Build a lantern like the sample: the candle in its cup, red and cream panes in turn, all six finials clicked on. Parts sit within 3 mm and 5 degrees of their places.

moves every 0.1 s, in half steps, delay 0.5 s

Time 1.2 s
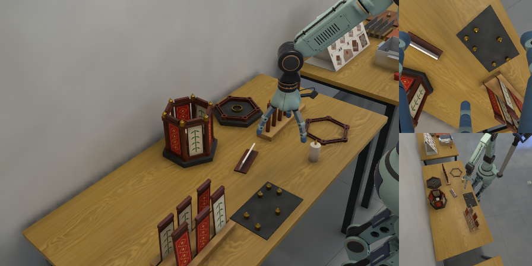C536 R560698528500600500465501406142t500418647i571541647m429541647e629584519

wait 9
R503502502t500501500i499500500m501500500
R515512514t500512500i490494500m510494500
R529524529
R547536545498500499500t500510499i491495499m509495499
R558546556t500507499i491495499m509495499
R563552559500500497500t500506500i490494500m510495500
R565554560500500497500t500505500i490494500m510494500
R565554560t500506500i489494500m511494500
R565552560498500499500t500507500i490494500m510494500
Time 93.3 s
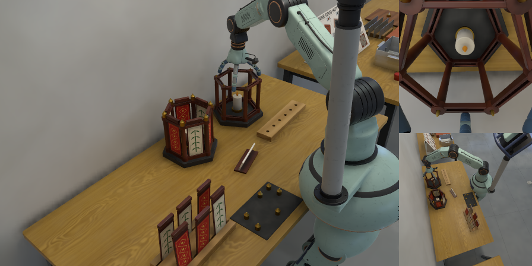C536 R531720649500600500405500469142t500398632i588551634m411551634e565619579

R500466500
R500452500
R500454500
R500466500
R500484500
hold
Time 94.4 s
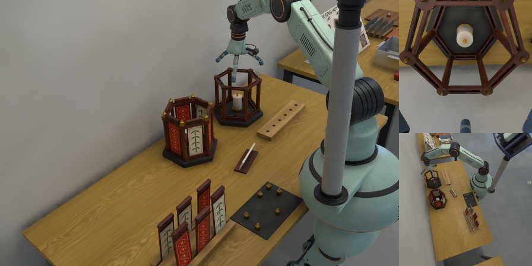C536 R531709649500600500405500469142t500391627i596555629m404555628e567614577

Rt500522515i480488514m520488514
Rt500515509i485491509m515491509
hold
hold
hold
R495494476t500506501i494497501m507497501
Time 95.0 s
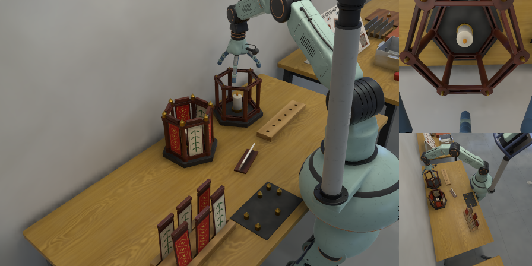C536 R531709649500600500405500469142t500407640i583548640m417548640e567614577

R490488450t500512500i489494500m512494500
R481486421t500511500i489494500m511494500
R476490402t500509500i491495500m509494500
R474492394500498500500t500506500i490494500m510494500
R475494392t500505500i490494500m510494500
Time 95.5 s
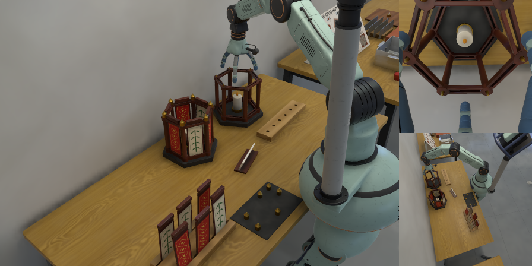C536 R531709649500600500405500469142t500418646i571541646m429541646e567614577

R474494391t500505500i490494500m510494500
R474496391t500507500i490494500m510494500
R474496391498498499500t500508500i490494500m510494500
R475498392t500509500i490494500m510494500
R474498394t500509500i490494500m510494500
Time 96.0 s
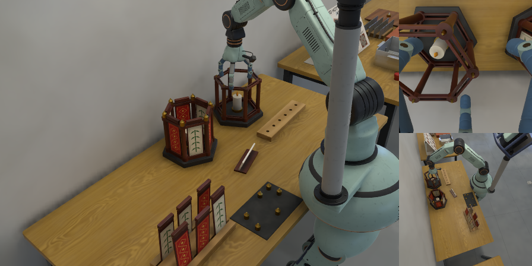C536 R525706625500600501405500468111t500434647i554531647m446531647e565599564

R474498394t500509500i490494500m510494500
R474498394t500508500i489494500m511494500
R474498391497498500500t500511500i489494500m510494500
R474498394t500512500i495497500m505497500
R475500392t500512500i496498500m504498500
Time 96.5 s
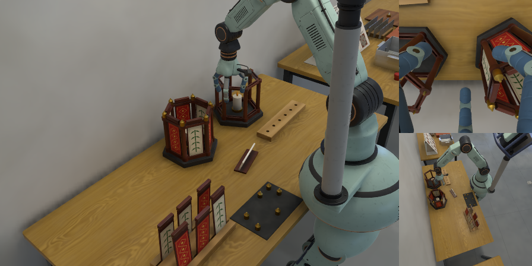C536 R518705596500600501405500468081t500445647i539523647m461522647e564587548

R473500393t500512500
R474500391t500504499i493496498m507496498
R474500394t500505500i499499500m501500500
R473500393497498500500t500503500
R473500393
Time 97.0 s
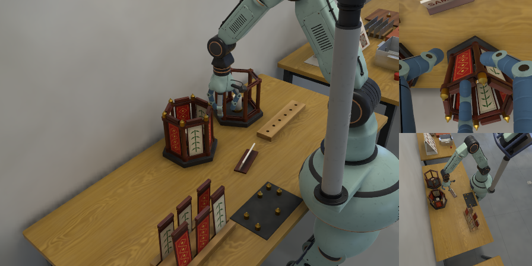C536 R511705566500600501406500467050t500462647i526515647m474515647e563581533

R473500393
R473500393m499500500
R473502393500498500500
R473502393
R473502393497498500500
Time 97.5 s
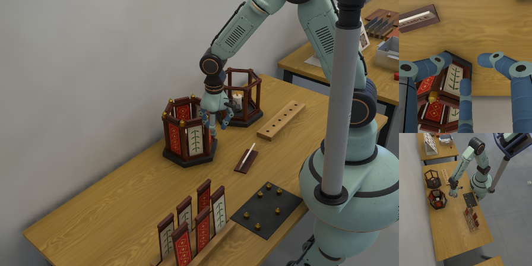C536 R503705537500600500406500466039t500472647i523513647m477514647e561579521

R474502391
R473502393
R471502394
R473502393
R474504391498498499500
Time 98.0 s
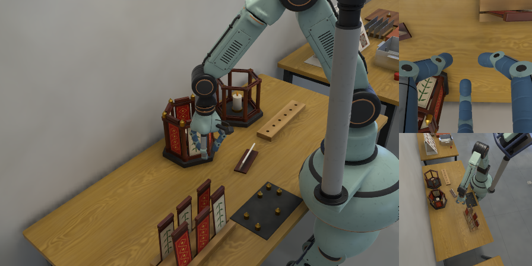C536 R496705508500600501406500465039t500472647i524514647m476514647e557579510

R473506393
R473506393
R474504394499498502500
R475506397
R477508401
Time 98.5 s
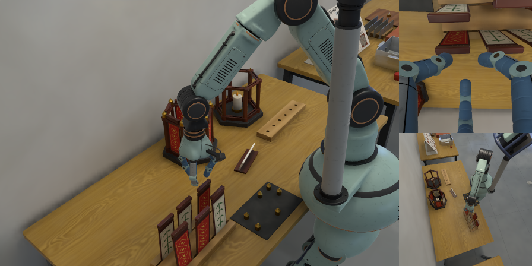C536 R489706478500600501407500465039t500472647i524514647m476514647e551583497

R480510420
R485510444
R493506472
R498502493
hold
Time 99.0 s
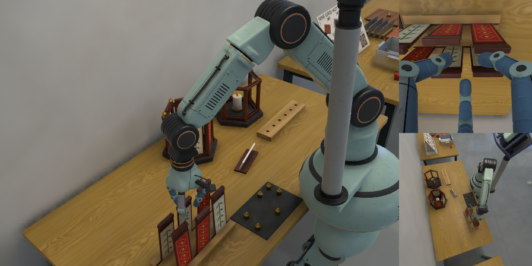C536 R481707449500600501407500463039t500472647i524514647m476514647e544591482

hold
R495514506
R490530510
R488542513
R488546513498498499500
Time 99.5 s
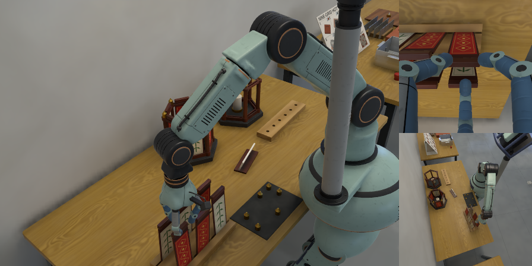C536 R479709439500600501407500463039t500472647i524514647m476514647e541597475

R491542508
R495532504500500500500
R499518502
hold
hold
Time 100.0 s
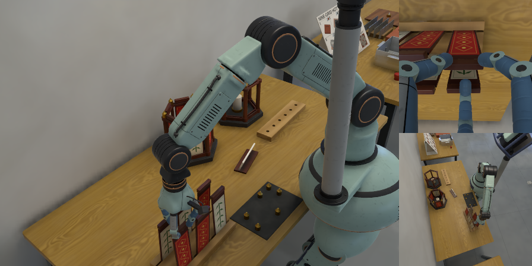C536 R477716441500600500407500463039t500472647i524514647m476514647e538600475

hold
Rt500500499
hold
Ri494497500m506497501
Rt500506501m507496501
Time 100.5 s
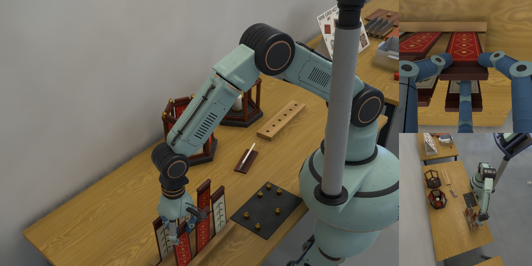C536 R476722442500600500407500463040t500472647i524514647m476514647e535604474

Rt500508502m507496500
Rt500509501i496498499m509495498
Rt500512499i495498499m510494497
Rt500512496i498499499m509495497
Rt500509495m509495497
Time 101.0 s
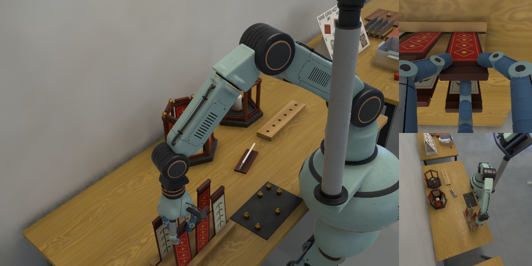C536 R476722442500600500407500463036t500472646i522512647m478513647e535604475

Rt500502496i501501500m509494496
Rt500494497m509494496
Rt500493498
Rt500489500
Rt500489503
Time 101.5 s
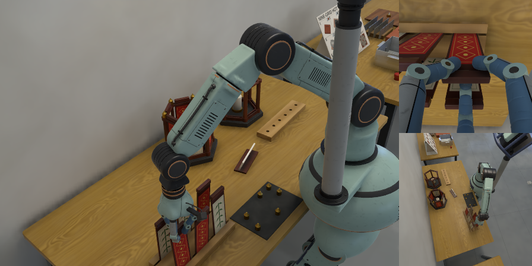C536 R476722442500600500407500463015t500485647i517510646m489507646e535604474

Rt500493505i501500500
R500496500
R500486500t500508500i499501500
R500470500t500510498i497501500m505497497
R500444500t500516496i495501500
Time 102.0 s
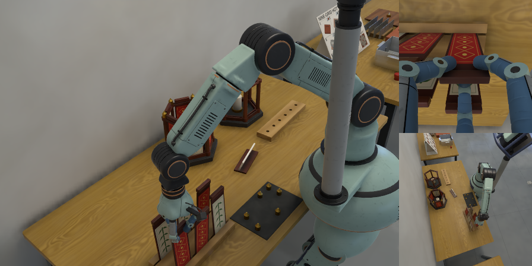C536 R476722442500600500407500463019t500476644i518510646m493502644e535604475

R500420500t500516495i494501499
R500402500t500514495i492501499
R500392500t500508497i492501498
R501386498
R501390498
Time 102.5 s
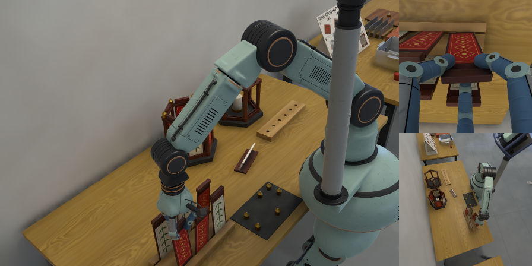C536 R476717442500600500407500463018t500477647i520511647m495503644e536602475

R500402500
R501420506
R504442525501496498500
R509458549500492500500
R514470578500490500500
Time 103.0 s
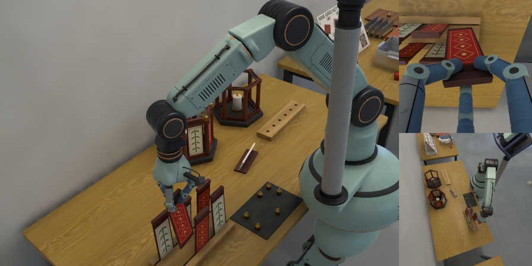C536 R476689442500600500407500463012t500486645i517512647m493505645e545592479

R518476600500486500500
R521482610502484501500
R521486610502484501500
R519488609503486500500
R519490612503486500500
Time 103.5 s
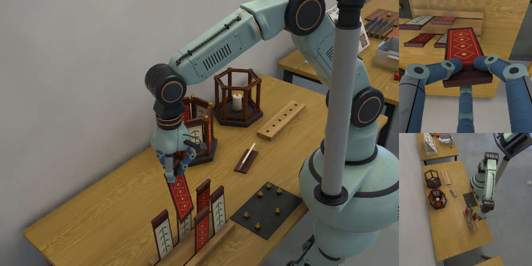C536 R477671449500600500409500459012t500486645i517512647m493505645e552585485

R519492612502484501500
R521492610502484501500
R521492610503484500500
R519494609503486500500
R519496612502486501500
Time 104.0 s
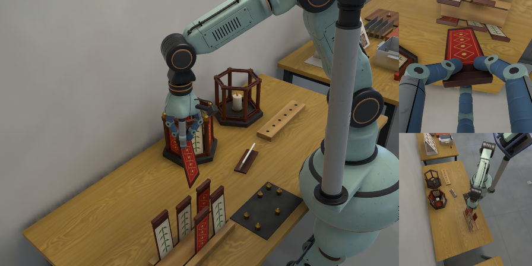C536 R483667479499600500415500447012t500486645i517512647m493505645e562576498

R519496612502484501500
R519496612503484500500
R519496609503484500500
R518498610502484501500
R519498612502486501500
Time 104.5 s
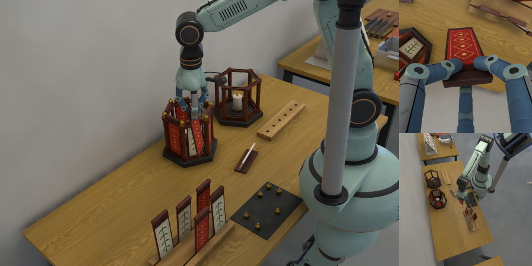C536 R489665509498600500424499435012t500486645i517512647m493505645e571573508

R519500612502486501500
R519500612502484501500
R519500612503484500500
R518500610503484500500
R518502610502484501500
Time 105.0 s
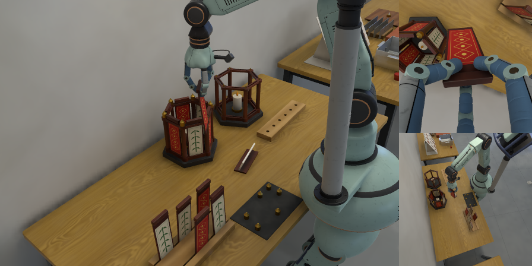C536 R494664539497600500435498424012t500486645i517512647m493505645e574572515

R519502612502486501500
R521502610502486501500
R521502610503484502500
R519504612503484502500
R519506612503484500500
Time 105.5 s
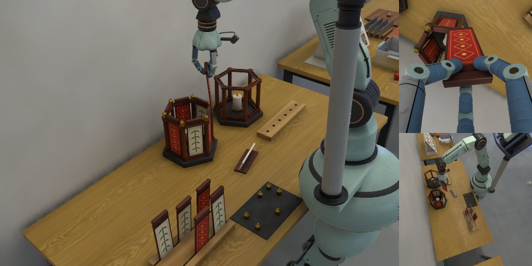C536 R500664570497600499447498415012t500486645i517512647m493505645e572574524

R518508610503486500500
R519508612502486501500
R521508610502484501500
R521512610502484501500
R517516608502486501500
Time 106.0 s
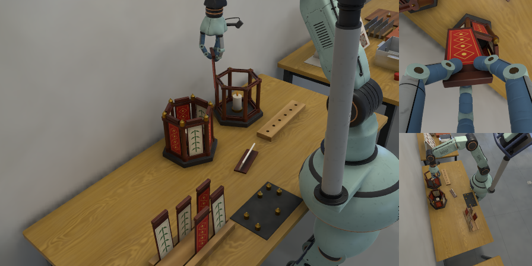C536 R506665600495600499460497409012t500486645i517512647m493505645e568581538

R516520599502486501500
R514524572502490501500
R508522546502494501500
R503512520
hold
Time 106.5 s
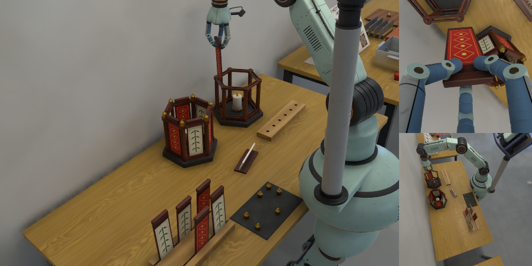C536 R511668630495600499473497404012t500486645i517512647m493505645e564594557

hold
hold
R502500501497502500500
R503498502488506503500
R508496503478510506500
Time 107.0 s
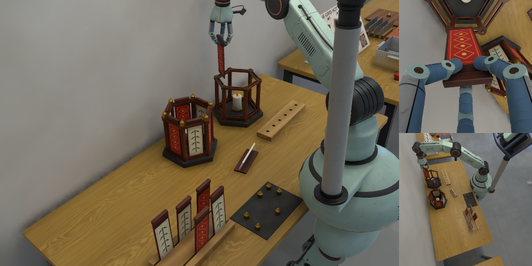C536 R514673644495600498480497402012t500486645i517512647m493505645e562609570

R506498502482506507500
R504500501493502502500
hold
R500500497500500500500
hold
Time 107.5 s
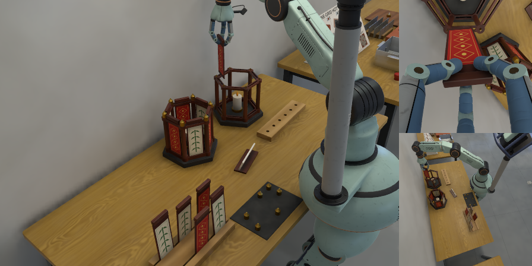C536 R514672644493600493477492403012t500486645i517512647m493505645e562611572

hold
R500502500
R500504500
R500506500
R500508500
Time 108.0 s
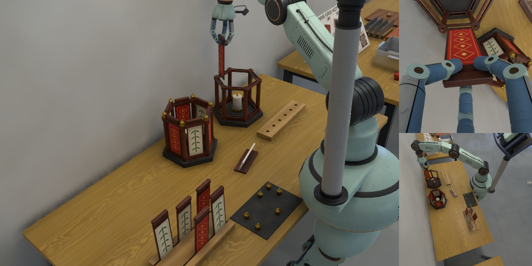C536 R515672644491599488475486404012t500486645i517512647m493505645e563615576

R500512500
R500522500
R500544500
R501566498
R501584498
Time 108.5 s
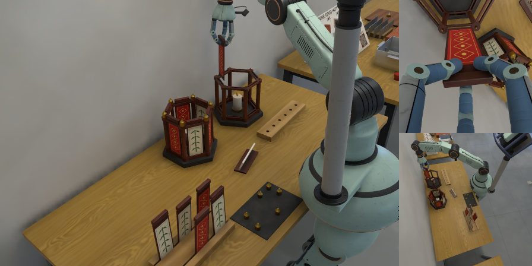C536 R515673644491599488475486404012t500486645i517512647m493505645e563615576

R500602500
R500606500
R500596500
R502588497
R498600496
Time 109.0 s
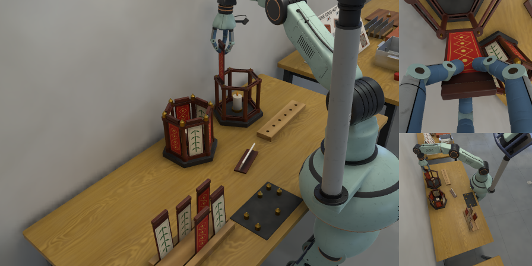C536 R515684644491599488475486404009t500489644i514510646m492505645e563615576

R493508510498500499500
Rt500483505i508499501
Ri512498501
Rt500483504i512497500
Rt500494501i504500500
